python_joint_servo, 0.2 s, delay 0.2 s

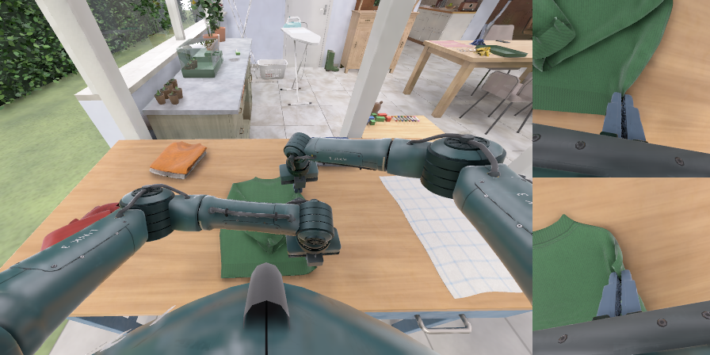R joints 81 18 -103 72 -108 73 -122, 565 -110 861, 19 -13 -97, 2 -99 14, 4. L joints 62 1 -92 98 53 -85 98, 333 -116 860, 15 -14 -98, 0 -99 14, 3. Torso joints 434. Base. Head 0 45. Camera 111 0 1365, 71 0 -70, 0 -100 0
right.servo_j([1.409, 0.313, -1.797, 1.253, -1.883, 1.271, -2.132])
right.gripper.move(0.004)
left.servo_j([1.080, 0.017, -1.597, 1.716, 0.917, -1.484, 1.715])
left.gripper.move(0.003)
torso.move(0.434)
base.move(0.000, 0.000, 0.000)
head.move(0.001, 0.779)

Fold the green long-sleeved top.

right.servo_j([1.437, 0.189, -1.832, 1.181, -1.900, 1.377, -2.091])
left.servo_j([1.055, 0.157, -1.559, 1.859, 0.893, -1.398, 1.711])
left.gripper.move(0.001)
head.move(0.001, 0.781)
